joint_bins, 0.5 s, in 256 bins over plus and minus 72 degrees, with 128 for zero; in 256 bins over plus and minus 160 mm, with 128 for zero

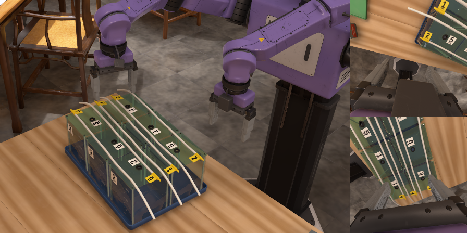R joints 112 23 66 46 76 115 -85, 655 -249 263, 1 -1 -100, 92 -39 1, 94. L joints 144 -4 27 83 7 -76 52, 534 61 236, 0 0 -100, 0 -100 0, 94. Torso joints 728. Camera 1385 564 966, -63 -51 -59, -66 75 5

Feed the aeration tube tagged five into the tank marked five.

127 128 128 126 128 128 120 255 128 128 128 128 128 128 128 255 128
